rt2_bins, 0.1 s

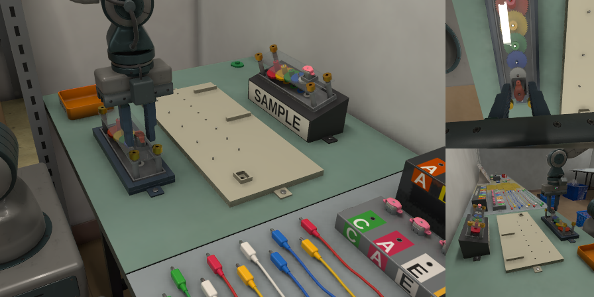R 305 -64 897, 0 -1 -100, 100 0 0, 26. Camera 112 -695 1275, 41 74 -53, 88 -48 1

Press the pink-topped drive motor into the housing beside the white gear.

0 128 128 128 129 128 128 194
